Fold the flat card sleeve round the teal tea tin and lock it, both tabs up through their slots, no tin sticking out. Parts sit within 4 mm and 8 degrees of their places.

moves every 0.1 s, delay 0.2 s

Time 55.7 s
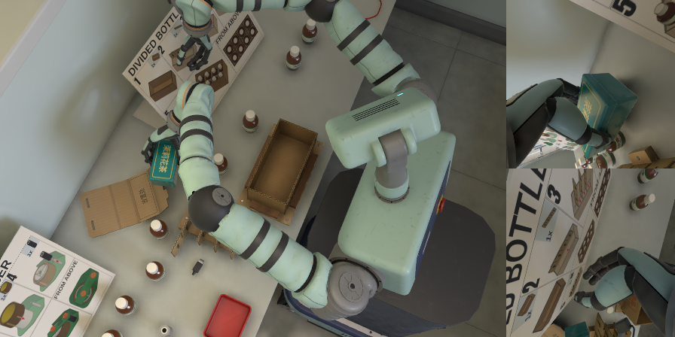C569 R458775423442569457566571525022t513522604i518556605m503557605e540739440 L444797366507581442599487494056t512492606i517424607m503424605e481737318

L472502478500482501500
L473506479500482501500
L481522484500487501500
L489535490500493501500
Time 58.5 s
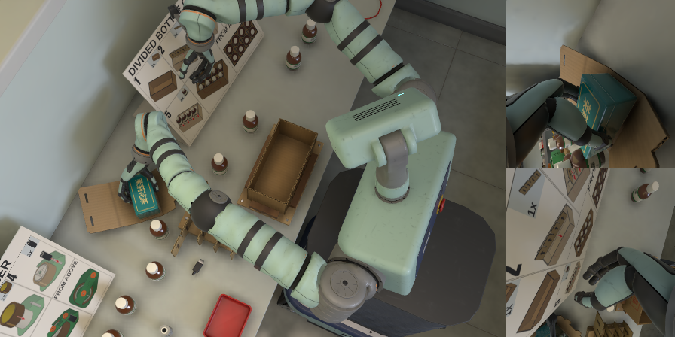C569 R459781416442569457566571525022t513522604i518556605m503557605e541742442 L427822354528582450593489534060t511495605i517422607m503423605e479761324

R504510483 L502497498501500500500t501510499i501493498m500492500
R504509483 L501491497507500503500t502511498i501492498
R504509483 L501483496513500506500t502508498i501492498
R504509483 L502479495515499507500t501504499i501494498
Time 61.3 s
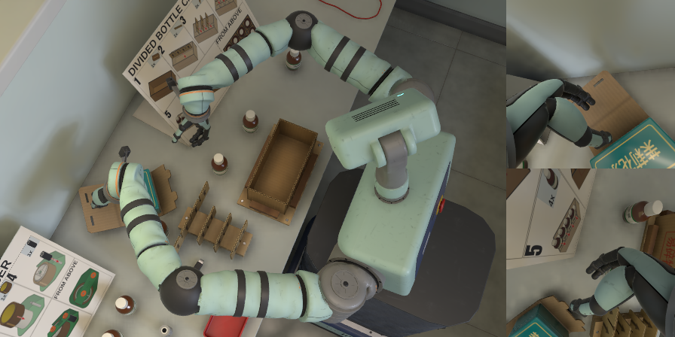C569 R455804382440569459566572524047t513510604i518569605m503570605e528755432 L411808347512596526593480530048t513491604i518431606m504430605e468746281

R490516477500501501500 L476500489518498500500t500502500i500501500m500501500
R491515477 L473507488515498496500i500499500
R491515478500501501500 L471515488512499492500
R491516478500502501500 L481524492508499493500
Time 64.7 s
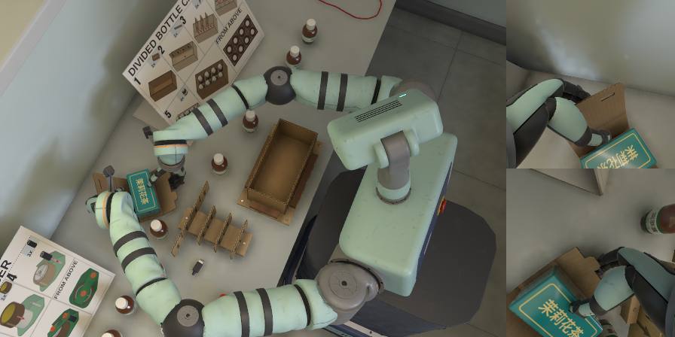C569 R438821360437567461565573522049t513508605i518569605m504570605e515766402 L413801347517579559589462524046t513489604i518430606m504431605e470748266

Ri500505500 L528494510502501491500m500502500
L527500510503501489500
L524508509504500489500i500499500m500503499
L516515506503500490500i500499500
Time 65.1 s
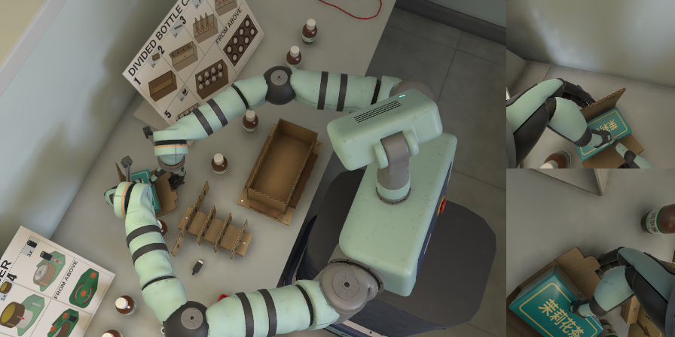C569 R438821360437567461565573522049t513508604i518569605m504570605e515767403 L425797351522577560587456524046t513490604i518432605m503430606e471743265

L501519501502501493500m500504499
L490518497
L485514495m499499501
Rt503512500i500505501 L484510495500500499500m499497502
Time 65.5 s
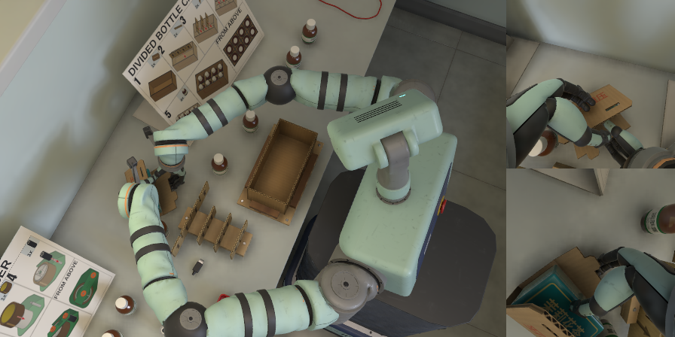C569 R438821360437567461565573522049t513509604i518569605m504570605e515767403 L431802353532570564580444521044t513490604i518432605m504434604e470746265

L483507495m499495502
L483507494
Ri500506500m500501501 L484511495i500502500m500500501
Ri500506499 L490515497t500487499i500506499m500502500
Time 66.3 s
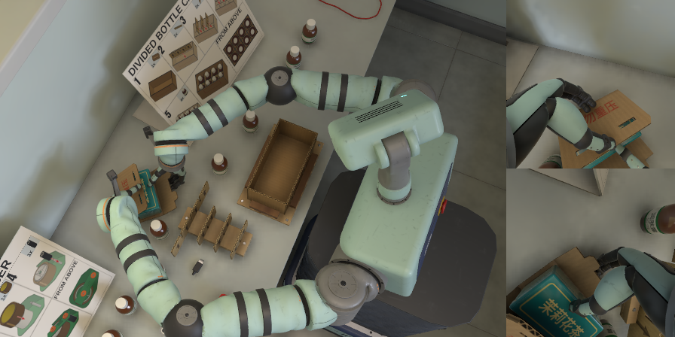C569 R438821360437567461565573522049t513509605i518570606m504571606e515767402 L420810350532570564580444521049t514499604i518437605m506437602e468753267

L501506500t499514502m499480507
Li501488502m498477508
Rt502513499 Li500496500m498474507
Lm497471507
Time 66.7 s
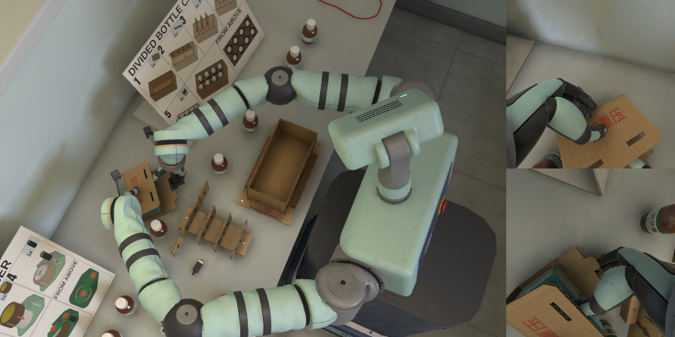C569 R438821360437567461565573522049t513508605i518570605m503570605e515767402 L422812351533570564580444520028t513483604i517436605m504450599e468754267

Lm497467506
Lm496464505
Rm500500501 Lm496462504
Lm495462503
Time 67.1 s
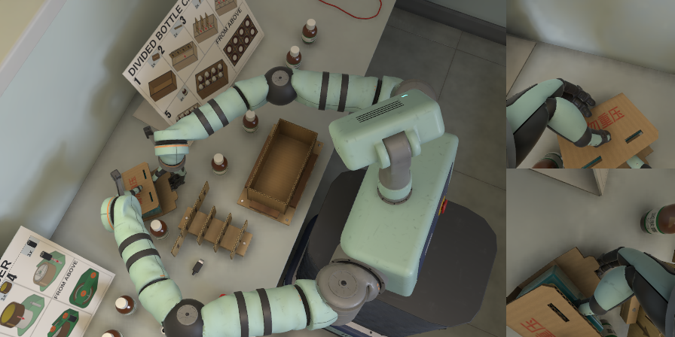C569 R438821360437567461565573522049t513509605i518570605m504570605e515767402 L422811350533570564580444521038t512489604i517432605m504446601e468753267

Ri501505500 Lm495464502
Lm494471501
Lm494479501
Ri500505500m500500499 Lm493493500
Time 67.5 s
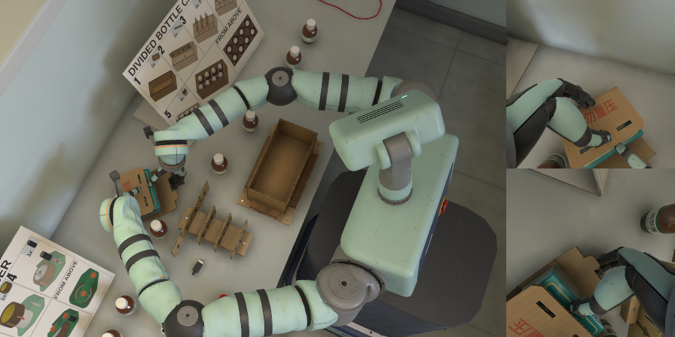C569 R438821360437567461565573522049t513509605i518570605m504570606e515767402 L421810349531570564581445521048t512489604i517432605m505426603e468753267

Rm500500499 Lm496505502
Lm498510503
Rt503513498 Lm499515504
Lm499520504
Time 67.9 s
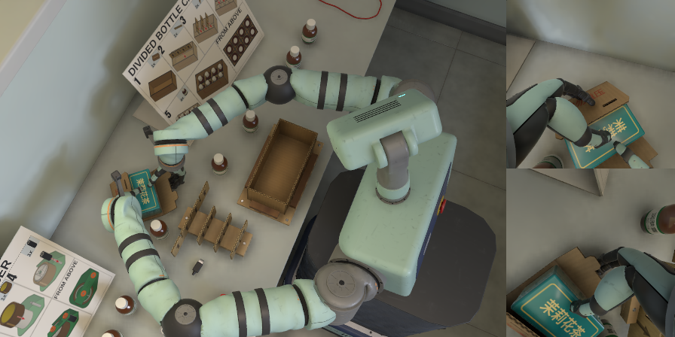C569 R438821360437567461565573521048t512509604i518570605m504570605e515767403 L421813350532570564580444521061t513489604i517432605m501400603e468754267

Lm500524504
Rt504512499 Lm500526502
Lm500526501
Rt504511500 L503502502m500528499
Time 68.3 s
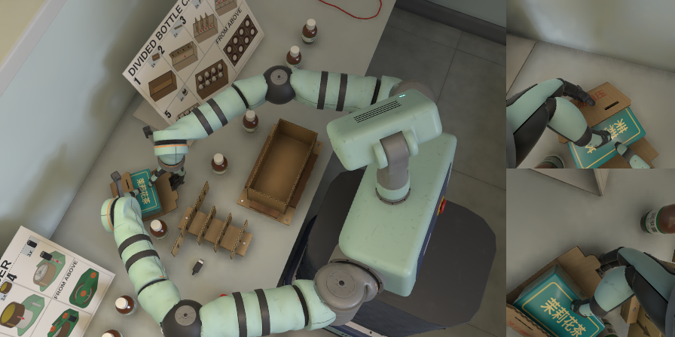C569 R438821360437567461565573522047t512510604i518570605m504570605e515766403 L421813350532570564580444521057t513489604i517432605m502408605e468754267

Ri500504500 Lm500528497
Rt503510500 Lm500525496
Rt503510500i500503500 Lm500519496
hold
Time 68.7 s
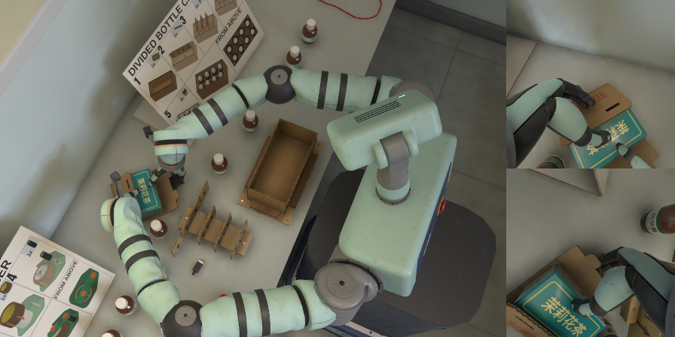C569 R438821360437567461564573522047t513511604i518571605m504570605e515766403 L421813350532570564580444521047t513489604i517432605m503428606e468754267

Rt504509500 Lm499504500
Lm499499501
Lm499496502
Rt504509500 L501501501m499493503
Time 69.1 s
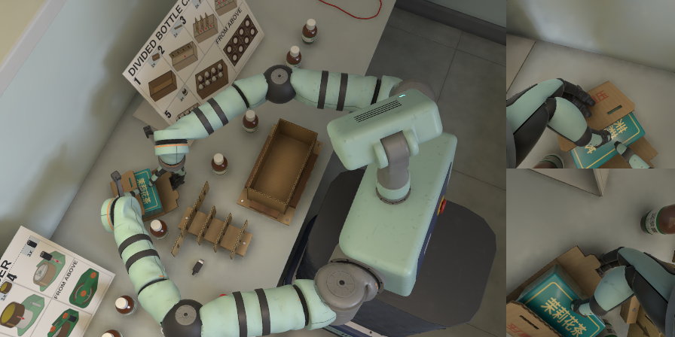C569 R438821360437567461564573521047t512510604i518570605m504570605e515767403 L421813350533570564580444521038t513489604i517432605m504446601e468754267

Ri501503500 L499498500m499490504
Rt504509500 L497493499500499500500m499488504
Rt504509501 L494489498m500487504
Ri500503500 L492486497500499500500m500489502
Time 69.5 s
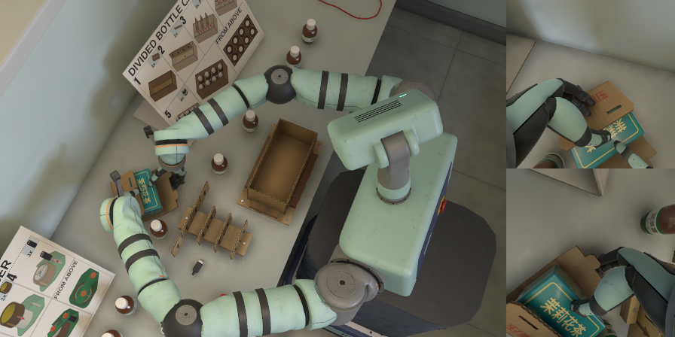C569 R438821360437567461564573522048t513510604i518570605m504570605e515767403 L421812350533569564580443521040t513489604i517432605m503441603e468754267

L489483496m501492501
L485479495
Ri500502500 L481480494m501500500
L480483493m500503499
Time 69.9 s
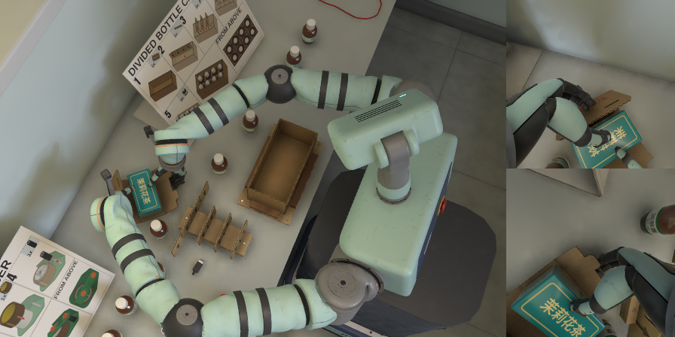C569 R439821360437567461564573521048t513509605i518570605m504570605e515767403 L417805348532569564579443522046t513489604i517432605m503429606e468752267

L488491496
Rt504509499 L496497499
Lm500501500
hold
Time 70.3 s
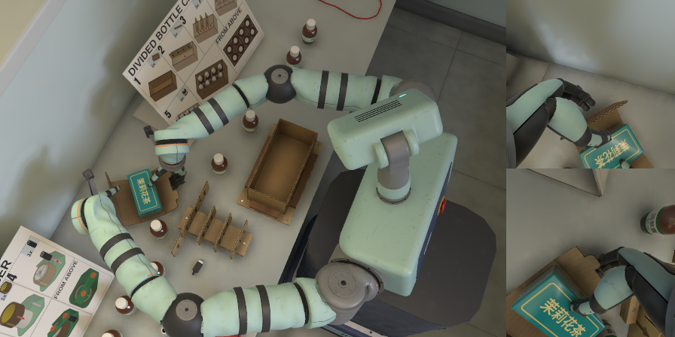C569 R439821360437567461564573521048t513509605i518570605m504570605e515767403 L411799346532569564579443521046t513489604i517432605m503431605e468751270

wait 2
Ri500501501 L500500500
L500501500
hold
Rt504508500
hold
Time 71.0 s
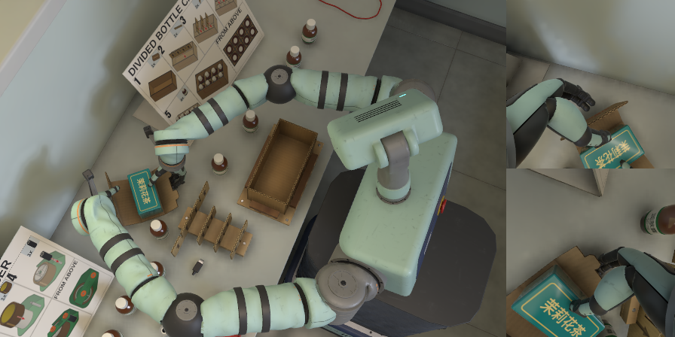C569 R439821360437567461565573522048t513509604i518569606m504570605e515767403 L410800346532569564579443522045t513489604i517432605m503431605e468751270

Ri500503499
L493501497
L480503493
L476509491
L480519493
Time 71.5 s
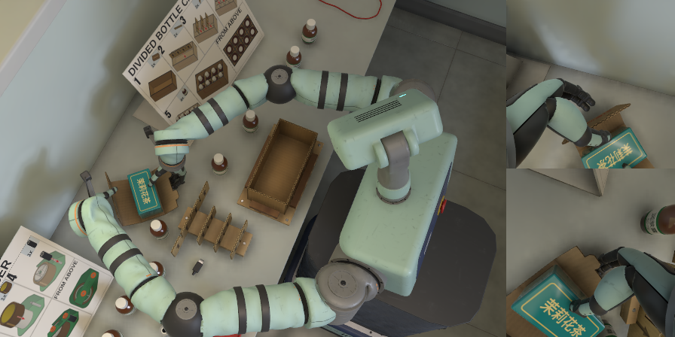C569 R438821360437567461564573522048t513509604i518570605m504570605e515767403 L408800345532569564579443522045t513489604i517432605m503431605e468752270

L489526496500499499500
L498529499501499497500
L507525503502500496500
L514517505502500496500
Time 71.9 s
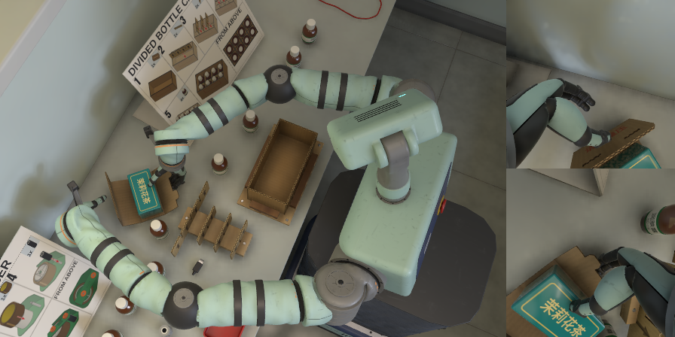C569 R438821360437567461564573522048t513509604i518570605m504570605e515767403 L401809342533569565578442522045t513489604i517432605m503431605e466759276

L517510506501500496500e501500496
L519506506501500497500
L519503507500500498500
L519501507
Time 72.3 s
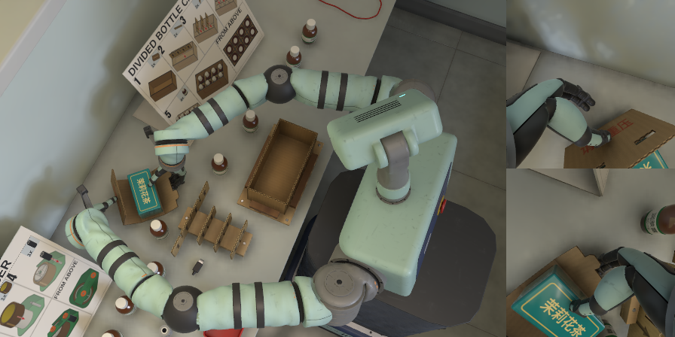C569 R438821360437567461564573522048t513509604i518570605m504570605e515767403 L407816345537565566575436520045t513489604i517432605m503431605e466762274

L520498508500500501500
L520495507499500503500
L519494507498500504500
L519493508498501506500t499501500
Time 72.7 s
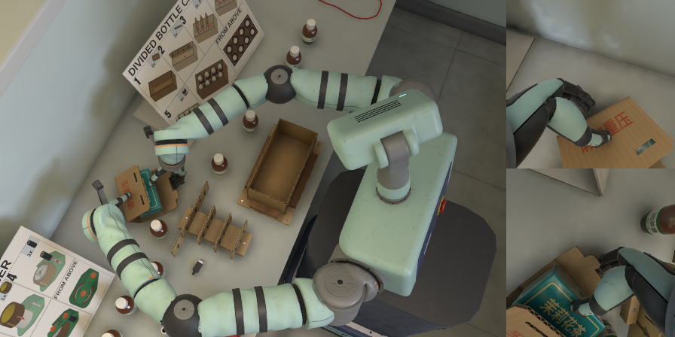C569 R438821360437567461564573522048t513509604i518570605m504570605e515767403 L415816348537565566575437520045t513489604i517432605m503431605e467759270

L515495506498501505500
L508497503m500501500
Lm500502500
L501500501
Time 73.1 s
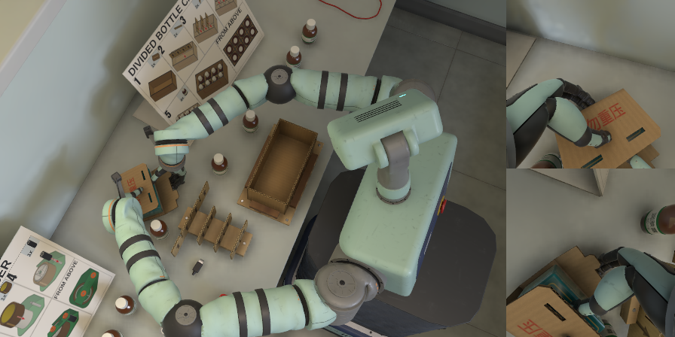C569 R438821360437567461565573522048t513509604i518570605m504570605e515767403 L422814350532569564579443522046t513490604i517431605m503430605e468754267

Rt504509500 Lt499500500i501501501m500503500
R503501501t504503500i499508500m500506500
R508496504501499499500t504495501i499515500m500514500 Lm500504500
R514493507501498499500t504491501i499518499m500514500 Lt499499500
R520492508500499499500t502488501i500518498m500513500
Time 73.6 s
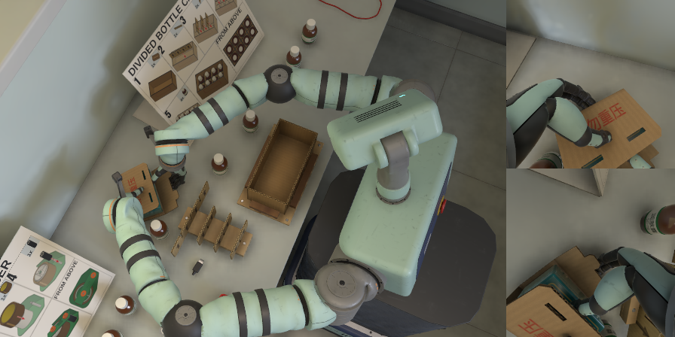C569 R439821360437567461565573522049t513509605i518570605m503571605e515766404 L422814350532569564579443522047t513490604i518431606m504430605e468754267

R520493506499501502500t498490499i501519495 L502499501500499500500i499500499m499500500
R514494501498503508500t496494499i501515495m500501500 L502500501501499498500m500499500
R509494497497504511500e508509520 L502501500501500497500t499498500
R508493496497504512500i501507497 L502502500501500497500
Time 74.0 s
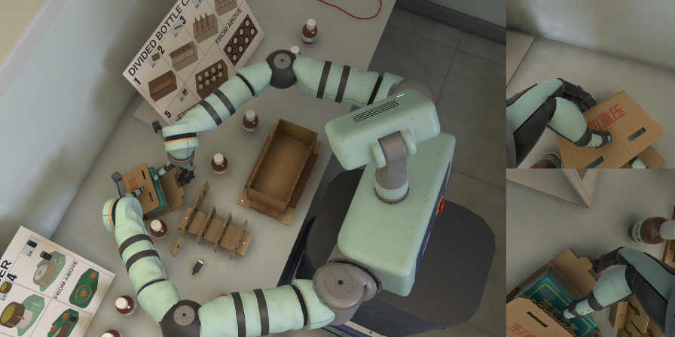C569 R445818362436566461563574522077t516497606i517586605m503587605e518764413 L422814350532569565579443522045t513490604i518432606m503433605e468754267

R503494496498504510500i501504499m500499500
R492496494499502505500i500497501m500499500 L502500501500500499500
R485499493499500502500i500492503 Lt500499500
R483500493i500492503 L502499500
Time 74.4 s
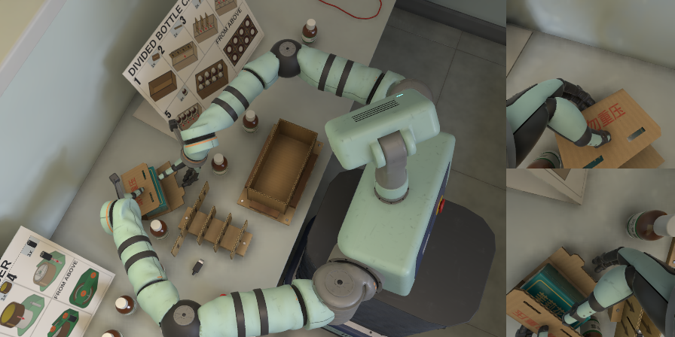C569 R447815361424554463552584516081t513494605i518594602m503585605e521766421 L422815350535567566577439521045t512489605i517432605m504432605e468755267

R487500495i500494502
R495499498i500496501
Ri500497501
Lt500501500
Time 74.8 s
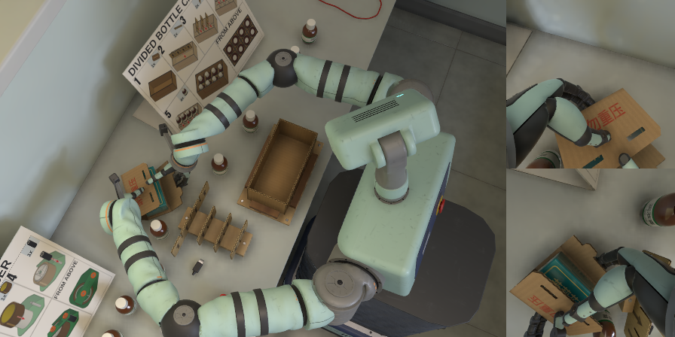C569 R440816358423552463551585516079t513494605i518587605m503586605e518767414 L422815350535567566576439521044t512489605i517432605m504432605e468755267

hold
Ri500497501
Ri500497500m500498500
R499497500
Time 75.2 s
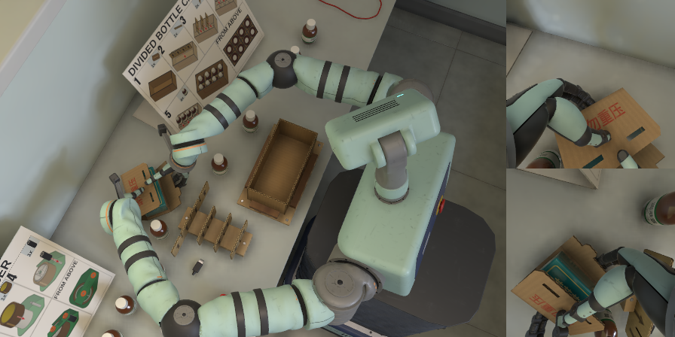C569 R439815358423552463550585516079t513494605i518585605m503585605e518767414 L422815350535567566576439521045t513489605i517432605m504432605e468755267

R494493498m500499500
R490490496
R488490495
R487492494
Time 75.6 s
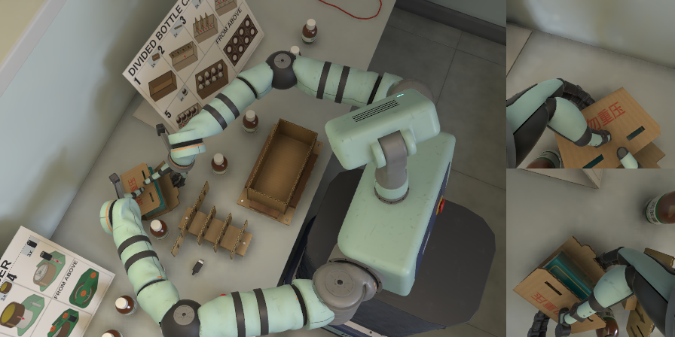C569 R438815358423552463550585516078t513494605i518584605m503585605e518766412 L422815350535567566576439521045t513489605i517432605m504432605e468755267

R486494495i499497501m500498501
R488496496
R494498497m500497501 Li501501501m499503500
R498499499i500494502m500496501
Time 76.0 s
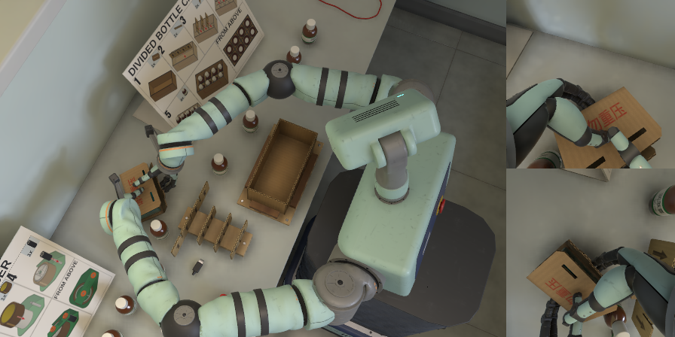C569 R432812355424553463551585516079t513494605i518586604m503586605e516765404 L422815350535567566576439521046t513490605i517432605m504430605e468755267

Rm500495501 Lm499505500
Ri500493502 Li500501500
Rm501494501 Lm499506500
Ri500493502m501494501 Lm499507499
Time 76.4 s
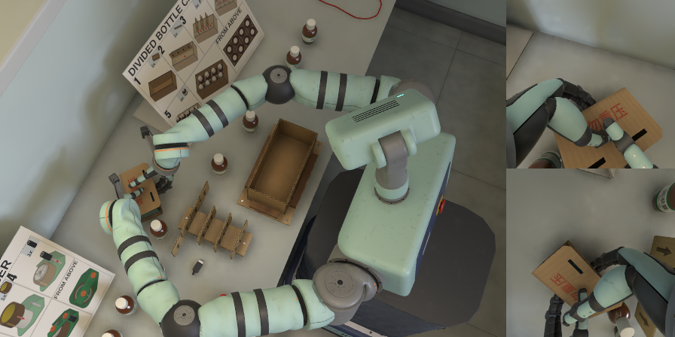C569 R430812355424553463551585516080t513494605i517587605m503587605e515765402 L422815350535567565577439521047t513490605i518432606m504429605e468755267

Ri500492502m501493501
Lm499508499
R500498500 Lt500499500
L504501502499500503500i499501499
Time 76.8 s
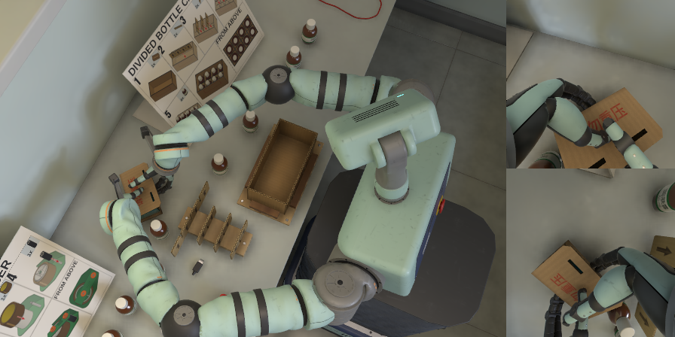C569 R430812355424553463551585516079t513494605i517586605m503586605e515765402 L422815350535567565577440521047t513490605i518432606m504429605e468755267

Rm501493501 L506502502497500508500m499509499
Ri500492501m500493500 L507503503496500511500
Rm500492500 L507503503495500512500t499497500
L508504503495500513500t498496500i500499501m500508499
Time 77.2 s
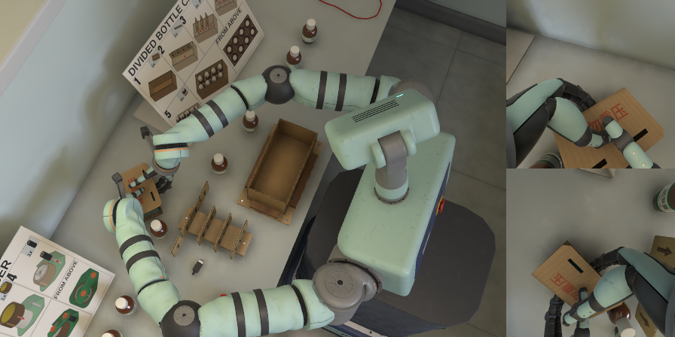C569 R430812355424553463551584516079t513494605i518586605m504587605e515765402 L422815350531570564580445523047t514491605i517433605m503431605e468754266

Ri500491502m499491501 L508505504495500513500
Rm499490501 L506507504496500509500t495494499m500505499e499496509
Ri499489503m499489501 L504509504497500505500t493493500m500504499e498501509
Rm499488501 Lt492492500e498504507
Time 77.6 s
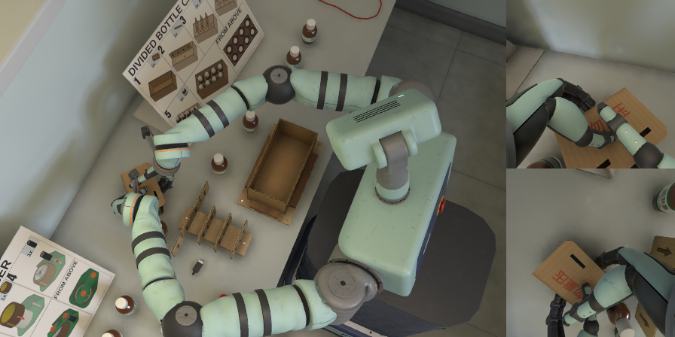C569 R431812355424553463551585516080t513494605i518587604m504588605e515765402 L423815350516578560589462526048t517493604i517432606m503434605e469750266

Ri499488503m499487501 Lt491491500m500503500
Lt490490500m500502500
Ri499487502m498486500 L503509504498500499500t489489500m501501500
R497497499 L502508503499500496500t488489499
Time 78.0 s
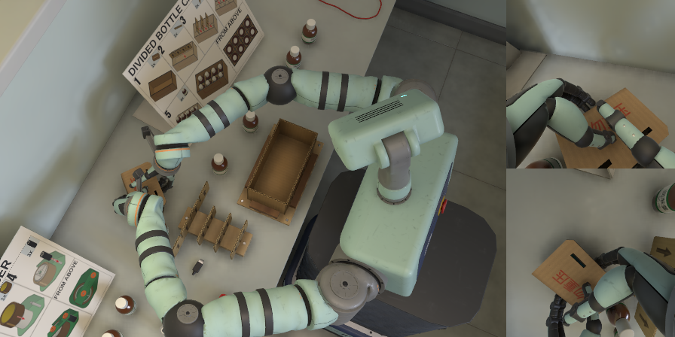C569 R431812355424553463551585516080t513494605i518587605m504588605e515765402 L423815350514579559590465526048t518494604i517432606m503435605e469749266

R496496498 L501508503501500494500t488489499m501502499
R496496498i499488502m499487500 L501506503501500493500t487490499m500503499
R496496498 L502505503501500493500t487490499
R496496498 L503504502502500493500
